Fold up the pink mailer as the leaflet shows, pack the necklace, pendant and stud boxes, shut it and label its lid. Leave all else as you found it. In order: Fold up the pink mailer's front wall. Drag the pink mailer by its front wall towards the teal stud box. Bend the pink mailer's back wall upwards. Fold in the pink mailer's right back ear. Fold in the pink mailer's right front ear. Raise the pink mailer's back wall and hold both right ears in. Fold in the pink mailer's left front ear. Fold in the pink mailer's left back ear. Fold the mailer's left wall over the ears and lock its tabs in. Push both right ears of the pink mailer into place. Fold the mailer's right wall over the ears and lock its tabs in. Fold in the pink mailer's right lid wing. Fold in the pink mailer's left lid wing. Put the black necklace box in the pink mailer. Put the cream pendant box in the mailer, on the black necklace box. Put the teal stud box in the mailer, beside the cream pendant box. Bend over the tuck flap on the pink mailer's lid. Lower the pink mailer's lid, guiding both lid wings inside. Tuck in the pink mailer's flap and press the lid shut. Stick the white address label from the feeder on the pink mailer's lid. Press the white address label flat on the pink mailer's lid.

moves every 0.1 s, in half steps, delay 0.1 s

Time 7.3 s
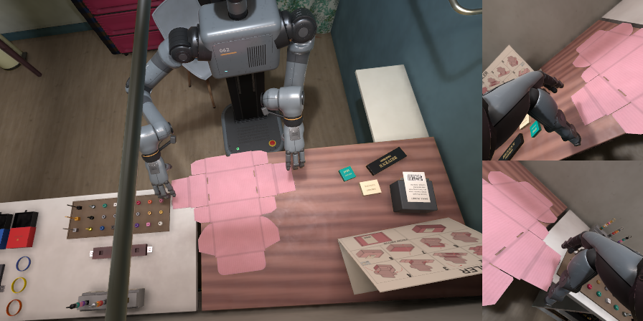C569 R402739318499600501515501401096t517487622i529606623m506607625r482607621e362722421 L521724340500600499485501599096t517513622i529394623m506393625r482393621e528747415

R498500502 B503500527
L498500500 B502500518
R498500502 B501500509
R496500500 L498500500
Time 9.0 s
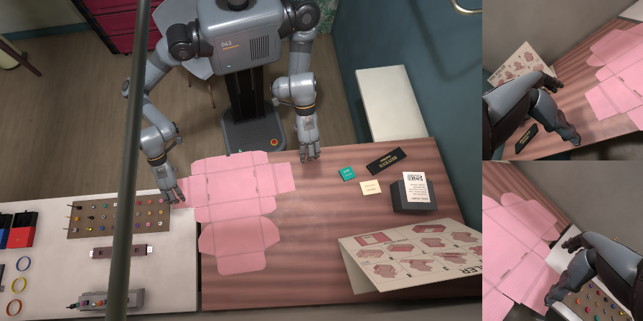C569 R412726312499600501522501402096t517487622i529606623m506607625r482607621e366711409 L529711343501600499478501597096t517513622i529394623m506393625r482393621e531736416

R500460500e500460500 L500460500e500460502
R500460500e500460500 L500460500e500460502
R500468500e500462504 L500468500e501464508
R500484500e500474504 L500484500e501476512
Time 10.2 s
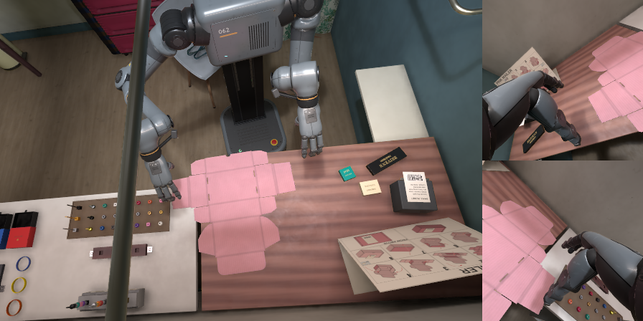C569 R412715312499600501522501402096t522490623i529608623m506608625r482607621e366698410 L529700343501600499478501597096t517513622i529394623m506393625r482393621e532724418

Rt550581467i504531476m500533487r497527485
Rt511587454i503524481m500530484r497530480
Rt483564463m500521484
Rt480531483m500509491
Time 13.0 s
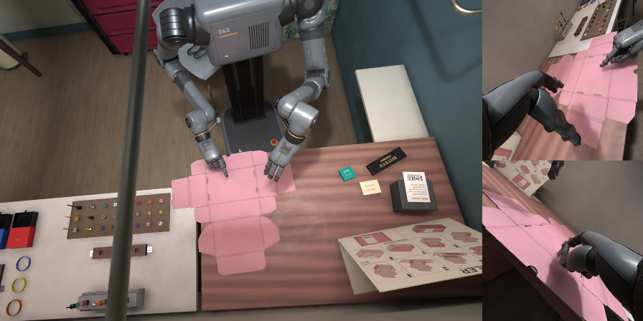C569 R445761341514593465534462414000t535577594i529607623m506540565r487538560e391718457 L507726329499600499564501576096t517513622i529394623m506393625r482393621e552721419

L469534482498536502500
L471534481500536502500
L472532483500536502500
L472532483498536500500
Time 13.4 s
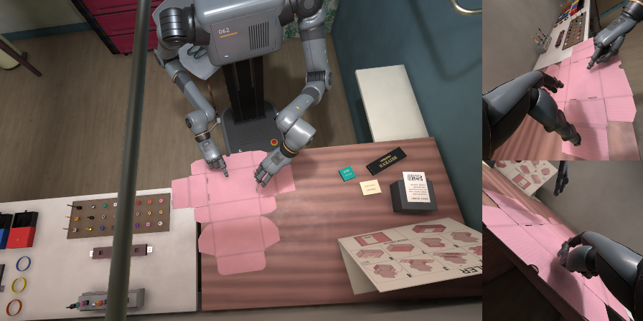C569 R445761341514593465534462414000t535577594i529607623m506540565r487538560e391718457 L500733325498600499583502555096t517513622i529394623m506393625r482393621e552718413

L469534482498536500500
L468534484500536502500
L470534484500536502500e501470462
L476550485498528500500e504474469
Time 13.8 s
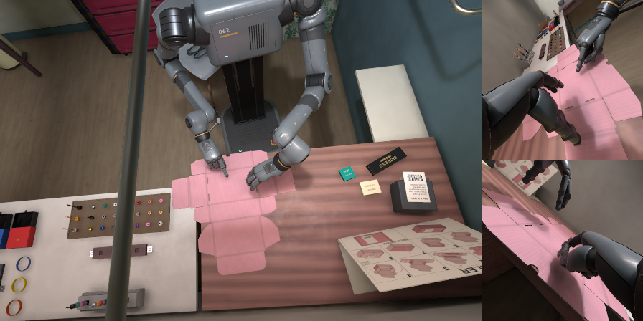C569 R445761341514593465534462414000t535577594i529607623m506540565r487538560e391718457 L493741321497600500595503530096t517513622i529394623m506393625r482393621e550713405

L487574490498518500500
L494566497500510500500
L498530500
L500504500
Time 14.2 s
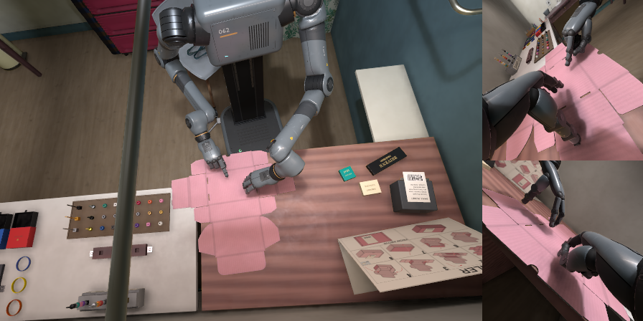C569 R445761341514593465534462414000t535577594i529607623m506540565r487538560e391718457 L491753320498600500598502521096t517513622i529394623m506393625r482393621e549712404

hold
hold
R500506500
R500514500
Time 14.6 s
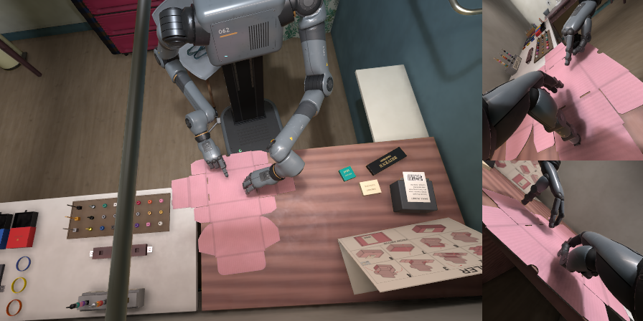C569 R445761341514593465534462414000t535577594i529607623m506540565r487538560e391718457 L491753320498600499598502521096t517513622i529394623m506393625r482393621e549712404

R500520500
R502522500
R500518500
hold
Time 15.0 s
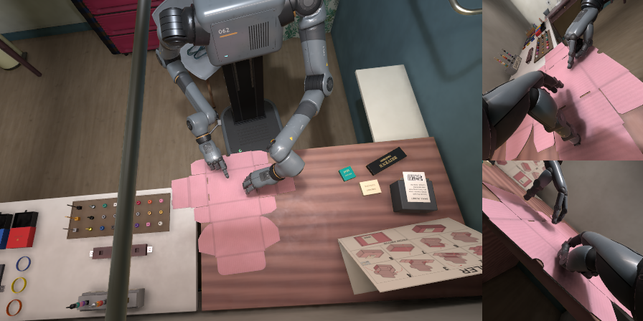C569 R445765341514593465534463414000t535577594i529607623m506540565r487538560e393718457 L491753320498600499598502521096t517513622i529394623m506393625r482393621e549712404

hold
Ri500503498
R500502500i500503497
R500508500i500504497
R502512500
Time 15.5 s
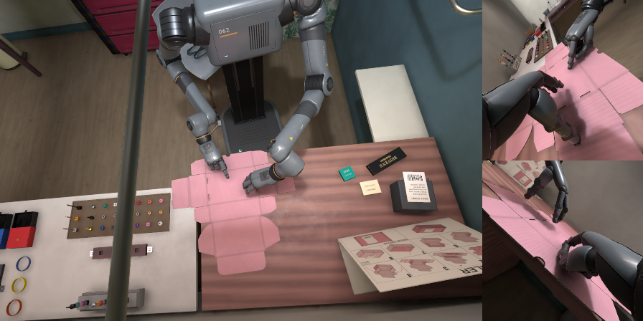C569 R445767341514593465534462414000t535577594i529610621m506540565r487538560e393719457 L491753320498600499598502521096t517513622i529394623m506393625r482393621e549712404

R500512500i500502498
R500512502
R500512500i500499499
R500512500i500499499
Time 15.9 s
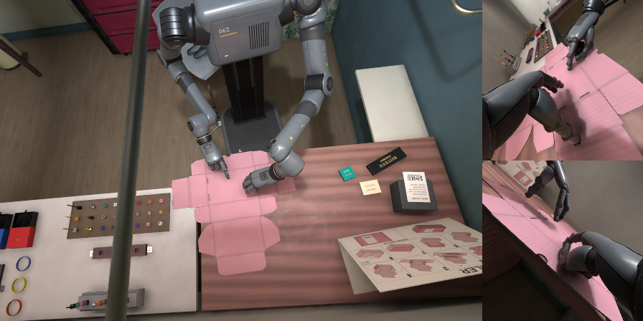C569 R445768341515592465534462414000t535579592i530612619m506540565r487538560e394719458 L491753320498600499598502521096t517513622i529394623m506393625r482393621e549712404

Rt500497504i500501499
Rt500496504i500502499
Rt500495505i500497502
Rt500495506i500498502
R498510512t500494506i500501501
R496510533t500494507i500501501
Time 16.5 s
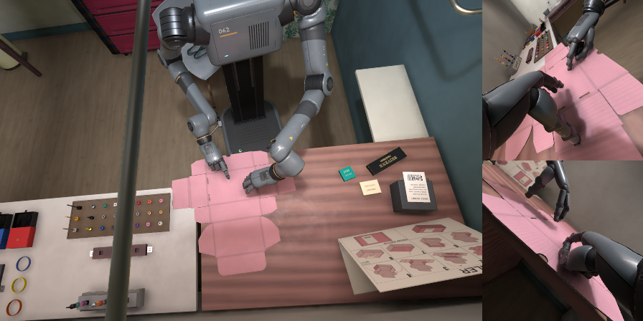C569 R445768341515592465534462414000t535580592i530613619m506540565r487538560e394719459 L491753320498600499598502521096t517513622i529394623m506393625r482393621e549712404

R496510535i500498501
Rt501493508i500495502
Ri499495502
R498510502t501493507i499495502
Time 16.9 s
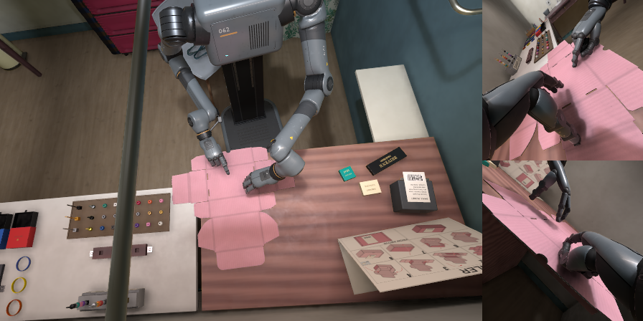C569 R445767346515592464534462414000t535579593i530612620m506540565r487538560e395717463 L491753320498600499598502521096t517513622i529394623m506393625r482393621e549712404

R498512502t501493507
R498512502t500493507
R498504502i500496502 L500504498
R498482502t500493506 L499512494e503496496
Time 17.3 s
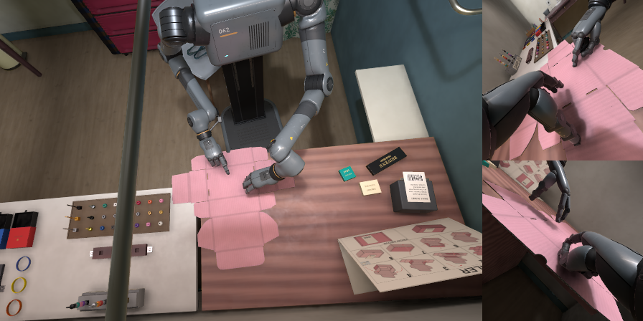C569 R445767346515592465534462414000t535578595i530611620m506540565r487538560e395717463 L491753320498600499598502521096t517513622i529394623m506393625r482393621e549712404

R501470512500500502500i500496501 L501516492e507494493
R511478541494496499500t500500499i500500499 L501510494e504496498
R519494568487494496500t500504496i500503499 Le500498500
R520500578487494494500t500505495
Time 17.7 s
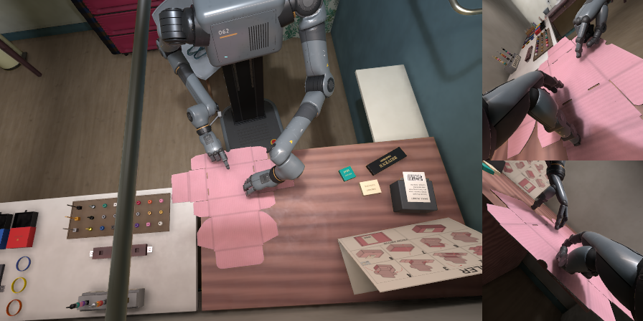C569 R446763352516591463535460416000t535572599i529607621m506540565r487538560e394714467 L491756318498600500598502522096t517513622i529394623m506393625r482393621e550711403

R520504576487494494500
R521506574487492494500t500502498 L500500500
R521506574487492494500
R521502574489494493500
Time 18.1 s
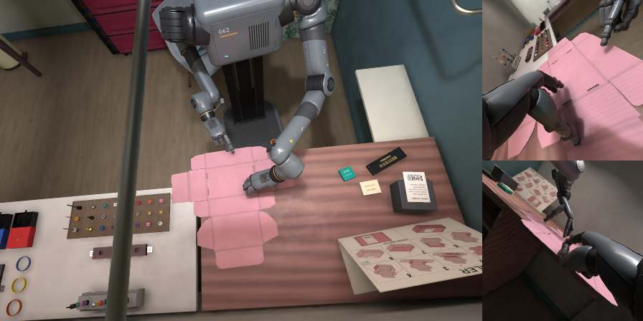C569 R452764371523586454538449423000t535577595i530610621m506540565r487538560e406701487 L491755319498600500598502521096t517513622i529394623m506393625r482393621e550711403

R518502562491494495500
R508502533
hold
R500502498500500498500
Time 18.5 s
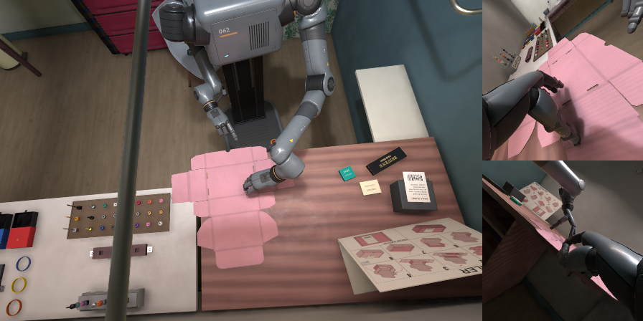C569 R454764379525583451539445426000t535577595i530610621m506540565r487538560e410695492 L491755319498600499598502521096t517513622i529394623m506393625r482393621e550711403

hold
hold
R504516500 L499514504
R506534497498502500500 L495526507
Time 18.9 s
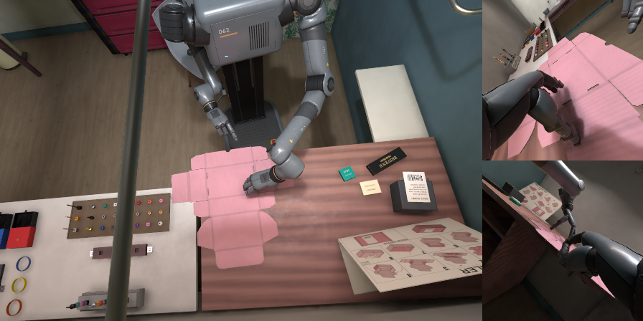C569 R454764379526583451538444426000t535577595i530610621m506540565r487538560e410696492 L491756319498600499598502521096t517513622i529394623m506393625r482393621e550711403

R505544493 L496520502
R503544494 L500506500
R501528494 L502504500500502500500
hold
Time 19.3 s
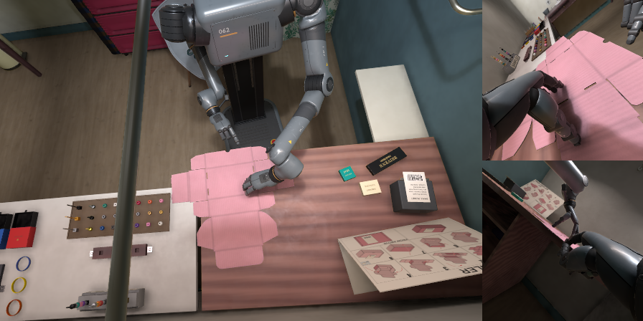C569 R455774378526583450537444426000t535577595i530610621m506540565r487538560e414701489 L490759320497600499598503521096t517513622i529394623m506393624r482393621e549712403

R500500500
L500502502
hold
L502504500
L502508500
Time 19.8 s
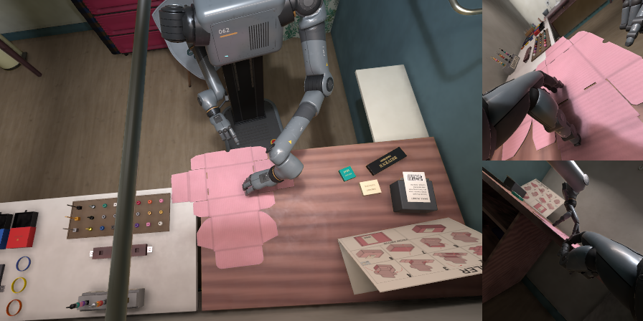C569 R455774378525583450538444426000t535577595i530610621m506540565r487538560e414701489 L490759320497600499598503521096t517513622i529394623m506393624r482393621e549712403

L502514500
L502520500
L502524500
L502530500
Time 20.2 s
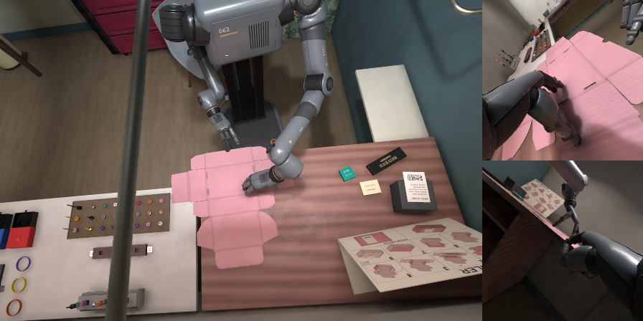C569 R455774378525583450538444426000t535577595i530610621m506540565r487538560e414701489 L490759320496600498598504520096t517514622i529394623m506393624r482393621e549712403

L502532500m500500501
hold
Lt500497501m500499502
hold
Lt500496501m500498502
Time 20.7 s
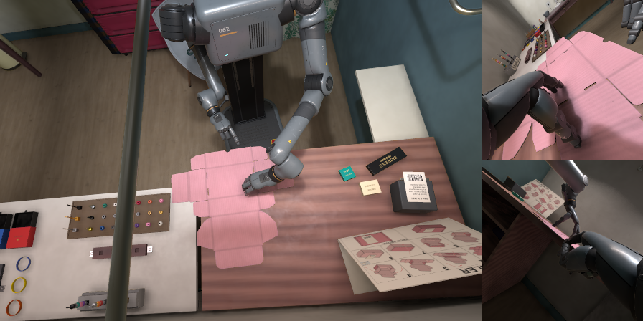C569 R455774378525583450538444427000t535577595i530610621m506540565r487538560e414701489 L490759320496600497598505520096t517515621i529394623m506394624r482393621e549712404

R501500492
R509496475 L504536500t500495502
R515488460498500498500 L504538500
R511472460496500497500 Lt500494502m500498501
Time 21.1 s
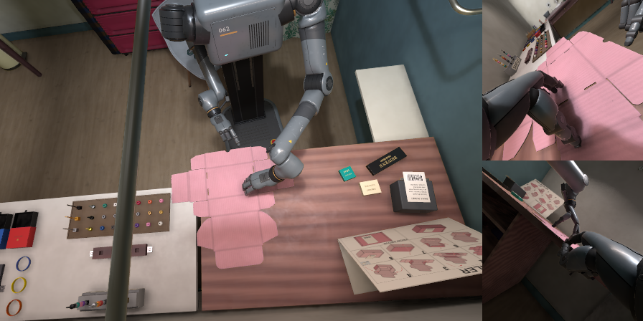C569 R457773375526582449537443427000t535577595i530610621m506540565r487538560e414702488 L490759320496600497598505520096t517515621i529394623m506394625r482393621e549712404

R506458465494500497500 Lm500498501
R505452461i501507497 Lt501495502
R506454455i501511496
R508456449506500501500i501512496 Lt503495502
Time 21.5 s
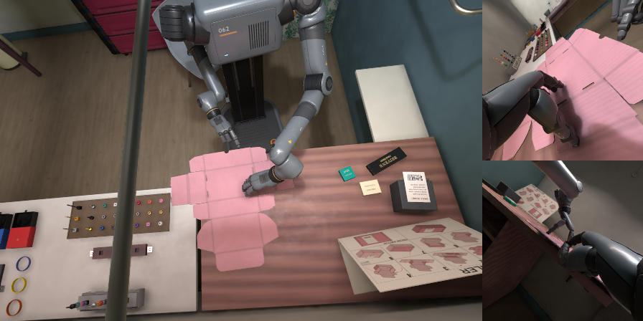C569 R458763369527579446537439429000t535577595i529606622m506540565r487538560e412704487 L490759319496600496598504521096t514513621i529394623m506390624r482393621e549712403

R504462451513500506500i500502499 L505538507t504495502
R504466449519500510500i500499500 Lm500502502
R503474445526500513500 Lt505495502m500503502
R505484443528500515500 L503540506t505496502
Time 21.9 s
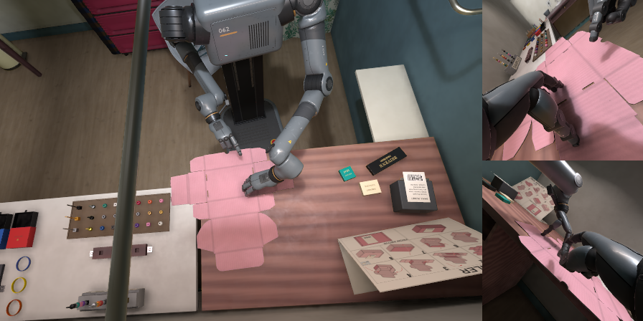C569 R459755358523586455540450423000t535577595i530610620m506540565r487538560e403710478 L490759319496600496598504521096t515513622i529394623m506390624r482393621e549712403

R505494443530502514500 Lm500504502
R503506447530502516500 Lt506495502m500504502
R504516449530500516500 Lt506495502m500505502
R504526455532500518500 L505540507
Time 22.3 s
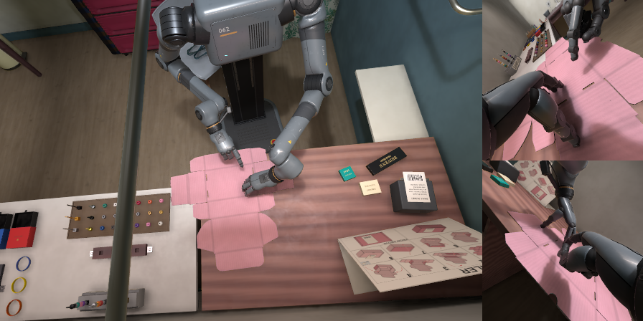C569 R460755348513596475544472414000t535577595i530610620m506540565r487538560e392719455 L490759319496600496598505520096t515514622i529394623m506391625r482393621e549712403

R503528463530500516500
R501518478517500510500 Lt506494502m500505501
R499504494504502503500e498500486 Lm500506501
R504488514496510499500 Lt507494503
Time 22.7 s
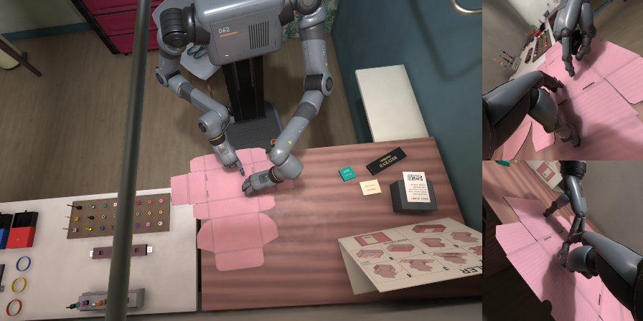C569 R460759343504600492545491411000t535577595i530610620m506540565r487538560e392724437 L490759319496600496598504520096t516514621i529394623m506391624r482393621e549712403

R505476528489518493500
R503470538485514492500 Lt507493503m500506503
R497472543485506494500 Lt507492503m500506503
R496484547487502496500 Lm500507503
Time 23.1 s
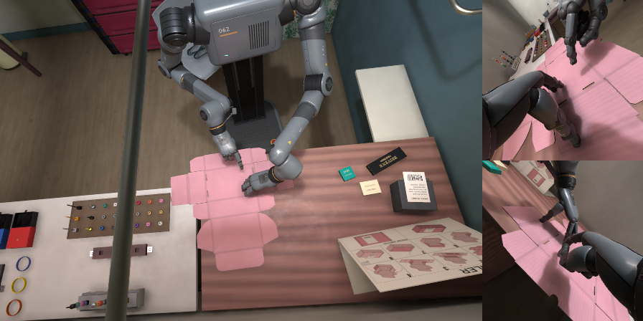C569 R461753350507598482536481409000t535577595i530610620m506540565r487538560e394723447 L490759319496600496598504520096t516514621i529394623m506391624r482393621e548712403

R494494551489502495500
R493504553494500497500 Lm500508503
R494512549 Lt507492503
R497510527 Lm500509503
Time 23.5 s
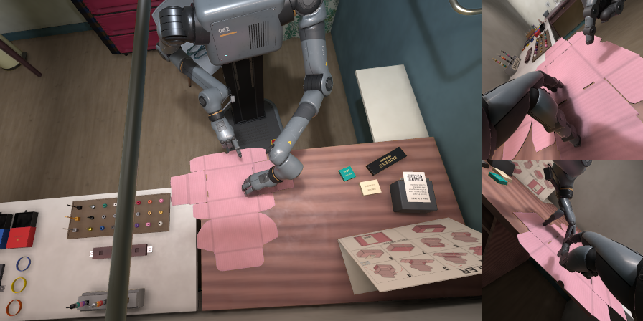C569 R460752362509597475535474410000t535577595i530610620m506540565r487538560e394715464 L490759319496600496598504520096t517514622i529394623m506391624r482393621e548712403

R499506506
R500504496
Lt506492503m500510502
hold
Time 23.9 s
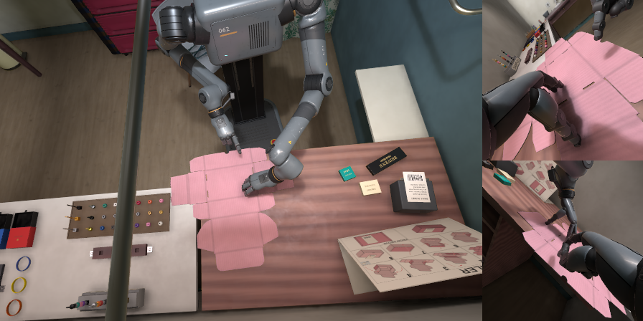C569 R459753364509597475535474410000t535577595i530610620m506540565r487538560e394712469 L490759319496600496598505520096t517514622i529394623m506391625r482393621e549712403

hold
R501504494 Lt506491503
R501506492
Lm500511503
Lt506490503
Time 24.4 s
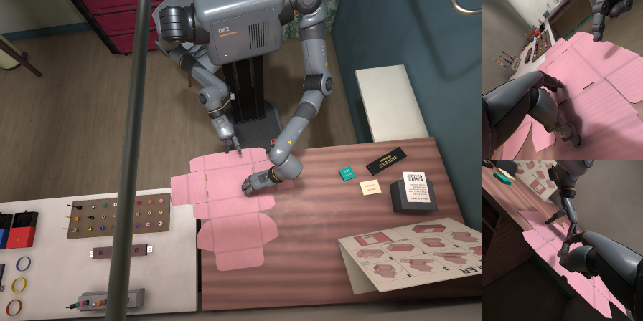C569 R459753364509597476535474410000t535577595i530610620m506540565r487538560e394713468 L490759319496600496598504520096t517514621i529394623m506392624r482393621e548712403

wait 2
R488518518489496493500
R477534539476490489500 Lt506489503m500512502
R474542552472486487500
R478548549472486487500
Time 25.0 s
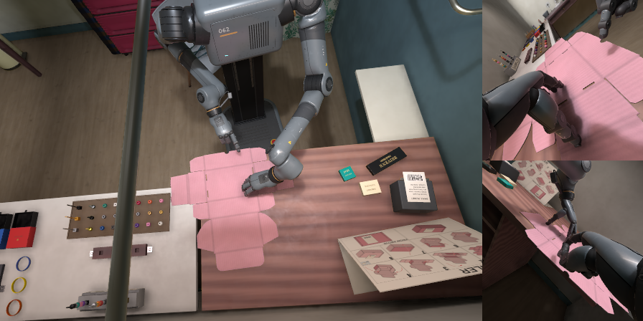C569 R456757370515593465538462415000t535577595i530610620m506540565r487538560e397702482 L490759319496600497598504520096t517514621i529394623m506392624r482393621e548712403

R484562534474490487500 Lt506488504m500512503
R492572519478494489500 Lm500513503
R500570500485496492500 Lt505487504
R506562483491498495500
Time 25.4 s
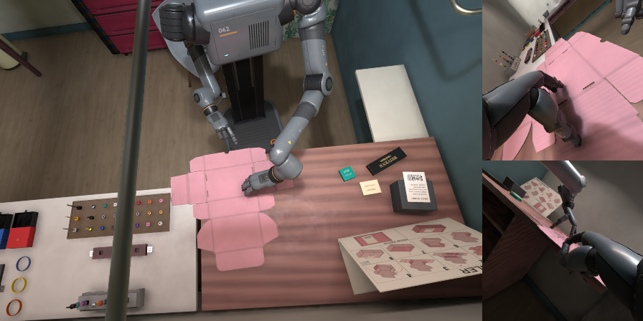C569 R453768376525584452539446426000t535577595i530610620m506540565r487538560e413700490 L490759319496600496598504520096t517514622i529394623m506392624r482393621e548712403

R507546473496500497500
R508528467 Lm500514503
R508514467
R506502469
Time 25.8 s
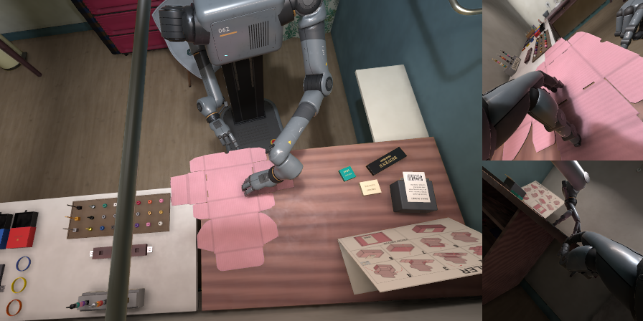C569 R455778372528580447538441429000t535577595i530610620m506540565r487538560e419708484 L490759319496600496598504520096t517513622i529394623m506391624r482393621e548712403

R504488481 Lm500515503
R501474492
R501464494500500500500 Lt505487504
R501458492498500498500i500501500
